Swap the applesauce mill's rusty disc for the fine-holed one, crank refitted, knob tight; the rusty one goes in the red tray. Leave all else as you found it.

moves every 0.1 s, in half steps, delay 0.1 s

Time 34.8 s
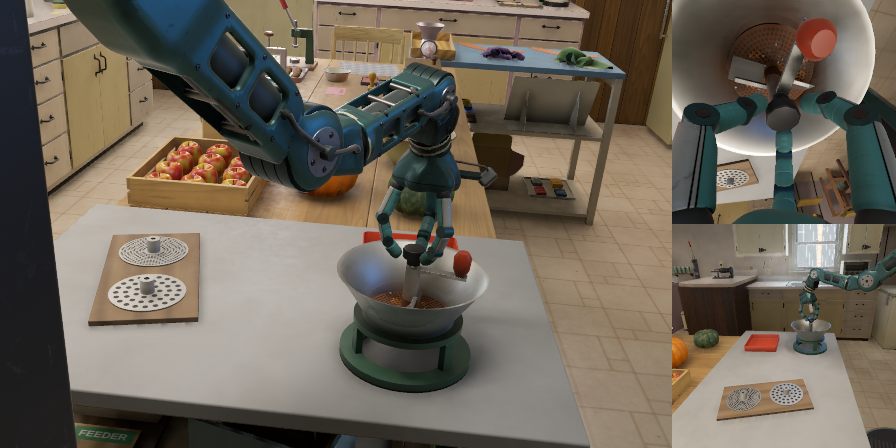C523 R533611490492598483459481411036t500473653i522513653m478513653e491555432

R499500498500488500500i495497500m505497500
R497500499500470500500t500505499i495497498m505497498
R498500501500446500500t500513496i486492492m513492493
R498500501500414500500t500519492i477487486m521488487
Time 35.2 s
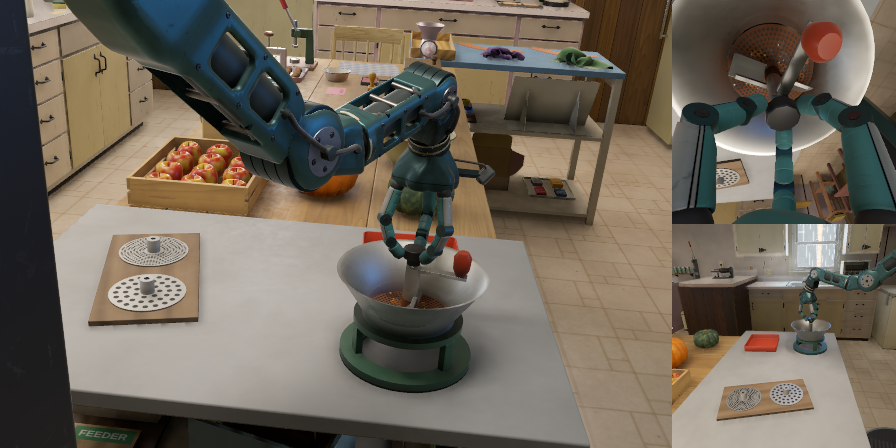C523 R533611490494598482469481407031t500473652i520511654m481511653e491555432

R497500499500388500500t500521491i475485484m523487485
R497500499500376500500t500520491
R497500499500372500500
R499500498500372500500
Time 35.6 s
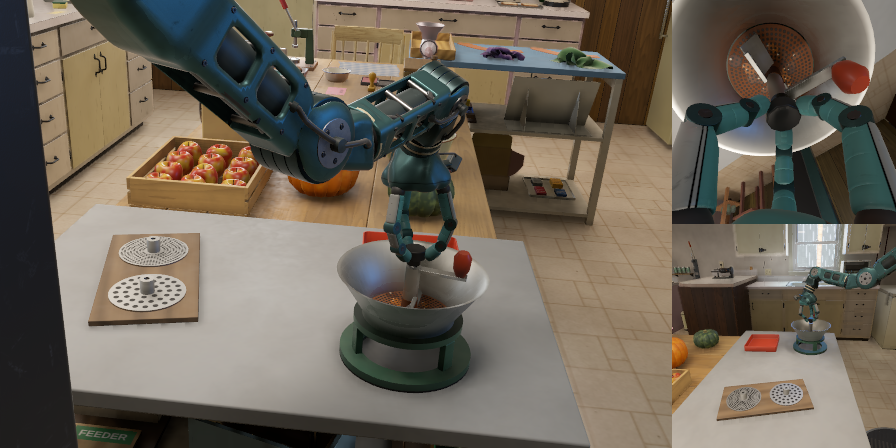C523 R533611490508598482537481409028t500476652i519511653m482510652e494552433

R499498498498372501500
R499498498498374501500
R499498498500374500500
R498498497500372500500
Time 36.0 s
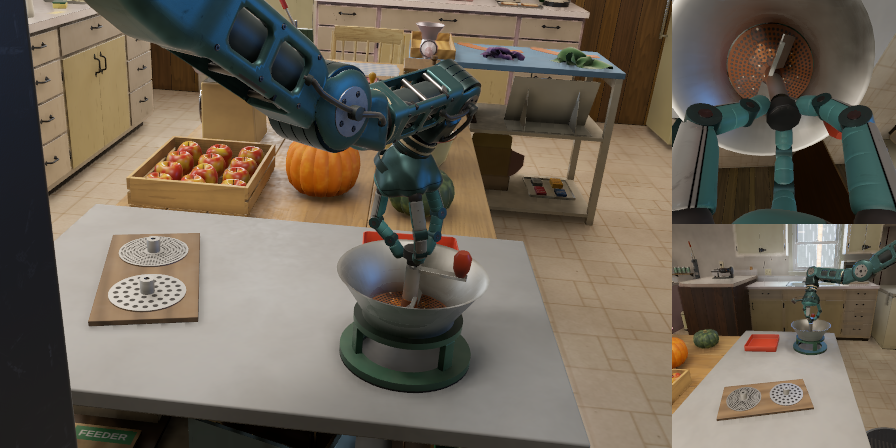C523 R534611490519598495594481472028t500476652i519511653m482510652e498544437

R498498497500372500500
R499498498499372498500
R499498498499372498500m523488487
R499498498499372498500i475486485m523488487
